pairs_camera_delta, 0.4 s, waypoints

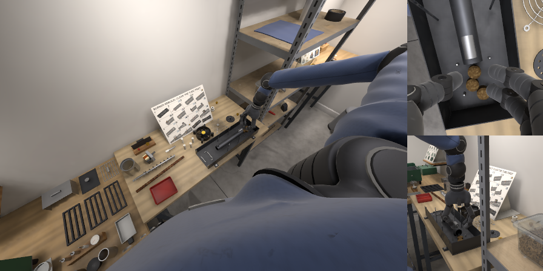R 315 -77 1017, -12 61 78, -38 -76 53, 34, tips 0 -29 176, 15 28 178, -15 28 178. Base. Head -24 55. Camera 1724, 0 -57 -82

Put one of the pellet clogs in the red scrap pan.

position x=+3 y=+38 z=+50 rotation rx=-0.1 ry=-0.2 rz=+0.6 grip=-1 thumb thumb_x=+0 thumb_y=+0 thumb_z=+0 index index_x=+0 index_y=+0 index_z=+0 middle middle_x=+0 middle_y=+0 middle_z=+0 | base forward=+0 left=+0 turn_left=+0.0
